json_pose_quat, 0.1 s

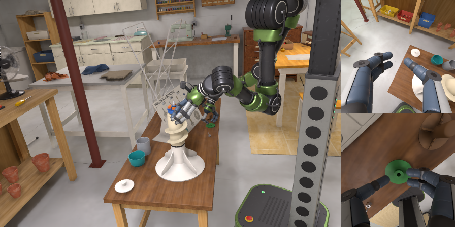R 545 -167 20, 0 1 -100, -35 -94 0, 32, tips 0 -25 129, 12 24 131, -12 24 131. L 316 551 422, 52 57 -64, 71 -70 -4, 24, tips 0 21 146, 12 -20 146, -12 -19 146. Base. Camera -232 1298 852, 55 -73 -41, -82 -57 -10
{"right": {"position": [0.545, -0.167, 0.020], "rotation": [0.002, -0.984, 0.179, 0.002], "gripper": 0.032, "thumb": [0.000, -0.025, 0.129], "index": [0.012, 0.024, 0.131], "middle": [-0.012, 0.024, 0.131]}, "left": {"position": [0.316, 0.551, 0.422], "rotation": [0.182, -0.837, -0.343, -0.385], "gripper": 0.024, "thumb": [0.000, 0.021, 0.146], "index": [0.012, -0.020, 0.146], "middle": [-0.012, -0.019, 0.146]}, "base": [0.000, 0.000, 0.000]}

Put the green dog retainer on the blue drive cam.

{"right": {"position": [0.545, -0.169, 0.004], "rotation": [0.002, -0.984, 0.179, 0.001]}, "left": {"rotation": [0.182, -0.838, -0.342, -0.384], "index": [0.012, -0.021, 0.146]}}
